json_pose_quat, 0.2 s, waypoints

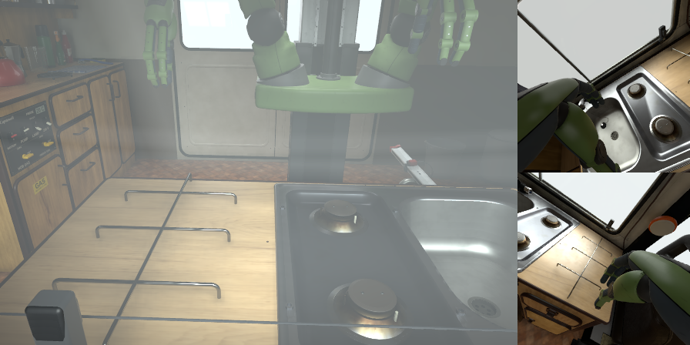R 601 -427 1031, 0 0 -100, 100 0 0, 33, tips 17 44 146, 23 92 144, 6 92 144. L 729 28 1098, 0 0 -100, -100 0 0, 118, tips 15 27 141, 23 -110 144, 6 -110 144. Camera 1331 -226 1146, -91 -2 -40, -3 100 2
{"right": {"position": [0.601, -0.427, 1.031], "rotation": [0.001, -0.707, -0.707, 0.000], "gripper": 0.033, "thumb": [0.017, 0.044, 0.146], "index": [0.023, 0.092, 0.144], "middle": [0.006, 0.092, 0.144]}, "left": {"position": [0.729, 0.028, 1.098], "rotation": [0.000, 0.707, -0.707, -0.001], "gripper": 0.118, "thumb": [0.015, 0.027, 0.141], "index": [0.023, -0.110, 0.144], "middle": [0.006, -0.110, 0.144]}}

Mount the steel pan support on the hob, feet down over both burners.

{"right": {"position": [0.631, -0.422, 1.019], "rotation": [-0.008, -0.673, -0.740, -0.014]}, "left": {"position": [0.728, 0.029, 1.099]}}
